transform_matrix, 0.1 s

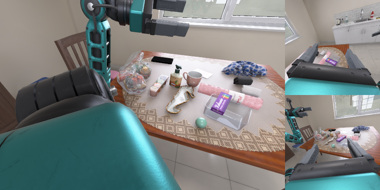R 366 -85 292, 35 93 -7, 94 -35 2, 94. L 325 362 428, 87 -49 -10, -49 -78 -39, 91. Camera 78 77 470, 34 70 -63, 90 -44 0
right matrix: 0.004 0.936 0.353 0.366 0.073 -0.352 0.933 -0.085 0.997 0.022 -0.070 0.292; gripper: 0.094
left matrix: -0.114 -0.486 0.867 0.325 -0.389 -0.781 -0.489 0.362 0.914 -0.393 -0.100 0.428; gripper: 0.091

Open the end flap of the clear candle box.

left matrix: 0.012 -0.434 0.901 0.329 -0.365 -0.841 -0.400 0.376 0.931 -0.324 -0.168 0.398; gripper: 0.089
